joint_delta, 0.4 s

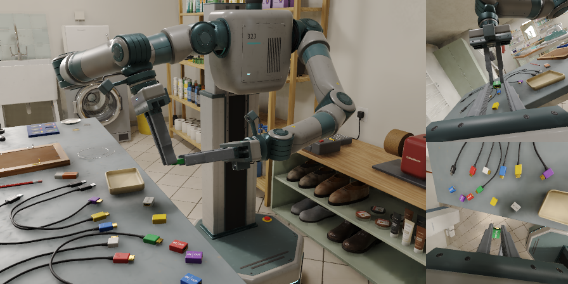R joints 6 79 5 111 -94 82 -68, 513 -531 119, 31 18 -93, -95 5 -31, 21. L joints 57 -17 -82 58 -28 19 63, 518 -489 110, -5 -100 0, -95 5 -31, 40. Torso joints 649. Camera 1269 -809 418, -84 44 -31, 46 89 -1

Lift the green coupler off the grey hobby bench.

R524498476514499501517479 L500499500499500500500500
